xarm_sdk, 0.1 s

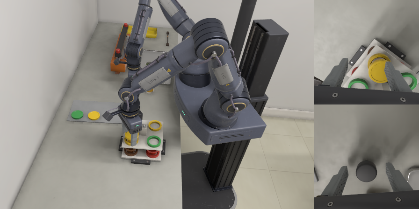R 344 -271 31, 0 0 -100, -26 -97 0, 68. L 446 189 151, 0 0 -100, 26 -97 0, 66. Base. Camera 587 934 962, -23 -73 -65, -97 24 8
right.set_servo_cartesian([344.0, -271.1, 30.6, -179.9, 0.1, -15.0])
right.set_gripper_position(524)
left.set_servo_cartesian([445.6, 189.2, 151.2, 180.0, 0.1, 15.0])
left.set_gripper_position(511)
base.move(0.0, 0.0, 0.0)

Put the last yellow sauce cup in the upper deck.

right.set_servo_cartesian([343.9, -271.1, 30.7, -179.9, 0.0, -15.0])
right.set_gripper_position(540)
left.set_servo_cartesian([445.5, 189.1, 151.2, 180.0, 0.0, 15.0])
